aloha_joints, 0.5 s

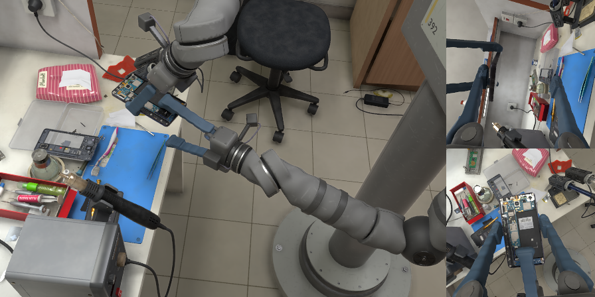R joints 92 6 -99 71 -151 110 69, 678 -41 253, 41 -32 -86, -61 -79 0, 74. L joints 13 10 -26 98 52 -23 69, 635 -14 189, 78 -62 -5, -7 -1 -100, 124. Camera 642 621 961, -12 -58 -80, -99 12 6
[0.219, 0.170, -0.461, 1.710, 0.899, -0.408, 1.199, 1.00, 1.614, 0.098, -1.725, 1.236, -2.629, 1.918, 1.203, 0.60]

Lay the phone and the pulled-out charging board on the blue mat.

[0.298, 0.247, -0.606, 1.615, 0.964, -0.129, 1.061, 1.00, 1.615, 0.098, -1.725, 1.236, -2.629, 1.919, 1.203, 0.52]
